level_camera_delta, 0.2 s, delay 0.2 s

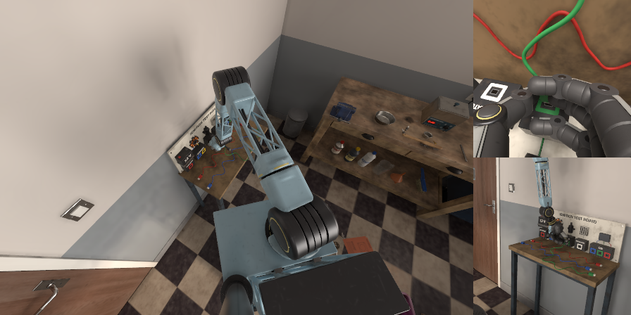R -163 1078 784, -30 83 46, -59 22 -78, 11, tips 0 -30 180, 30 -17 147, 0 4 171, -30 -18 150. Base. Head -13 58. Camera 1140, 0 85 52, 100 0 0

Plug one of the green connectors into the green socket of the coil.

R498501500500500500489t500516496i500500500m500482490r500500500
